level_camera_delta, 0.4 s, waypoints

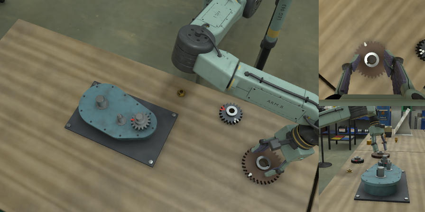R 260 886 264, -39 91 -10, -24 0 97, 63. Camera 939, -5 89 45, 100 6 0

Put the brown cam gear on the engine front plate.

R502512500501501499500
